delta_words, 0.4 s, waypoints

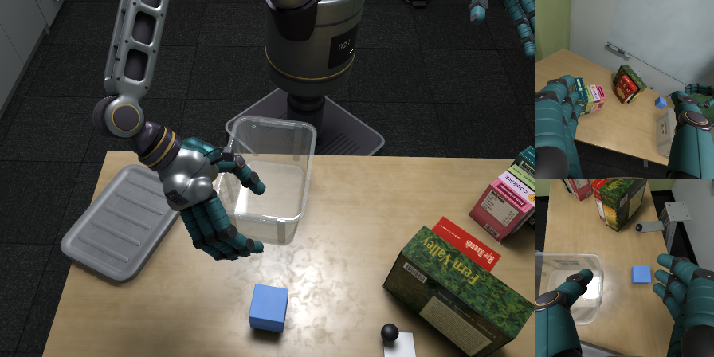R -56 845 495, 63 76 -15, -17 -5 -98, 137, tips 0 -86 233, 37 80 234, 0 80 234, -37 80 234. L 592 684 929, -5 32 -94, -90 -42 -10, 202, tips 0 120 232, 37 -117 234, 0 -117 234, -37 -117 234. Camera 1177, -1 82 58, 100 2 0

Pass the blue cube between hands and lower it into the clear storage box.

R left 11 down 136 near 78 tipaway 3 tipleft 6 open 3t500500499i500503500m500503500r500503500 L right 0 tipaway 0
